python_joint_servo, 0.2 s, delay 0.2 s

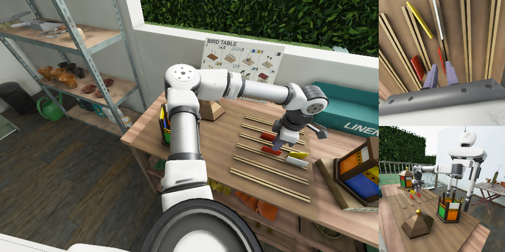R joints -21 103 94 109 79 83 17, 638 -259 82, 0 0 -100, -97 23 0, 20. Torso joints 638. Base. Camera 247 14 577, 65 12 -75, 18 -98 0
arm.servo_j([-0.373, 1.792, 1.634, 1.901, 1.382, 1.441, 0.292])
arm.gripper.move(0.020)
torso.move(0.638)
base.move(0.000, 0.000, 0.000)

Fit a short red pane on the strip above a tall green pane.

arm.servo_j([-0.373, 1.772, 1.661, 1.907, 1.410, 1.421, 0.287])
